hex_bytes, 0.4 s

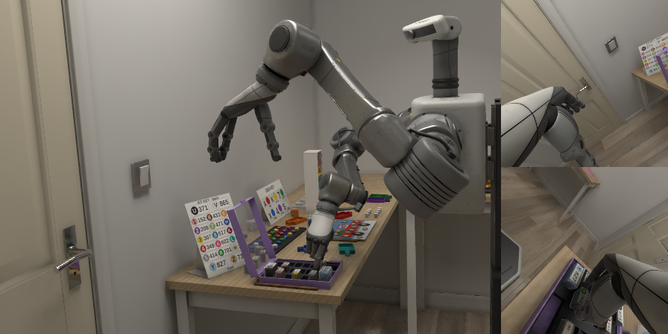R 170 558 1632, -16 97 20, -41 11 -91, 18, tips 15 26 134, 16 72 135, 7 49 68, -11 46 60. L -13 154 1127, 0 100 0, 93 0 -38, 104, tips 9 10 133, 25 -112 135, 7 -113 135, -11 -113 131. Base. Camera 609, -1 16 99, 100 6 0

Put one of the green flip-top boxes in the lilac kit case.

82A82081C7C386E803F80800800800800800800800800800800800800800800800800800800000800800800800800800800800800800800800800800800
